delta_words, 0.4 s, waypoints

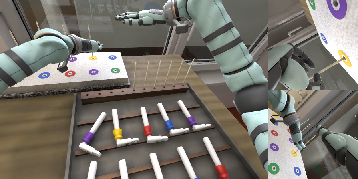R 24 183 432, -35 93 14, -86 -38 35, 25, tips 46 87 63, 22 121 81, 3 129 86. L -154 268 512, -21 38 90, -97 1 -23, 7, tips 15 -26 91, 15 -53 92, 5 -36 62. Base. Head -14 23. Camera 376, 7 71 71, 100 -9 0

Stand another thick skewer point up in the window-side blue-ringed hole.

R right 0 close 1t501500500i500500501m500500501 L right 68 down 3 near 124 tipnear 3 cw 11 close 1t500501500i500500500m500500500 B500500500 E501500
